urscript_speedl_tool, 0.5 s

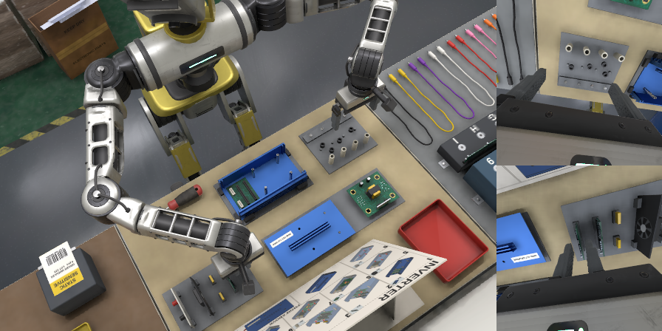R -92 1096 293, 0 100 0, -85 0 -53, 22. L 211 1034 678, 0 100 0, -87 0 -49, 110. Base. Camera 1155, -6 89 46, 100 7 0

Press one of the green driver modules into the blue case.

speedl(in_tool([0.000, 0.000, 0.035, 0.00, 0.00, 0.00]), a=5) # right
rq_move(204) # right
speedl(in_tool([0.000, 0.000, 0.000, 0.00, 0.00, 0.00]), a=5) # left
rq_move(0) # left
set_base([0.000, 0.000, 0.000])
